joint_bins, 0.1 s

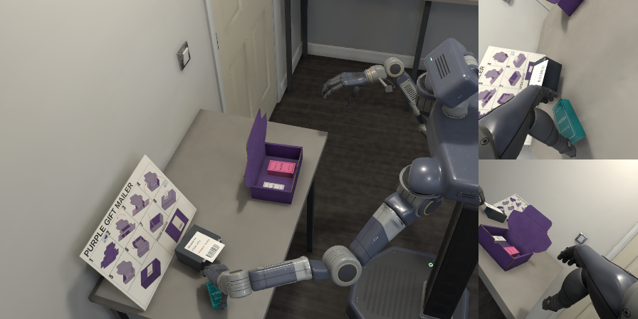R joints 98 29 -56 125 78 -76 -29, 420 -288 1064, 52 24 -82, 74 35 57, 87, tips 15 -4 124, 21 97 125, 4 98 125, -12 98 122, -28 98 106. L joints 48 67 -32 30 67 -75 -98, 622 515 909, 27 20 -94, -59 81 0, 96, tips 15 12 123, 21 -106 124, 4 -106 126, -13 -107 122, -28 -104 103. Torso joints 588. Base. Camera 163 1187 2377, 29 -61 -74, -94 -33 -9

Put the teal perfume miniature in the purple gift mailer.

128 128 128 128 128 128 128 230 128 128 128 128 128 128 128 128 128 128 128 128 128 128 128 127 127 128 126 128 130 125 255 128 128 128 128 128 128 128 128 128 128 128 128 128 128 128 128 128 128 128
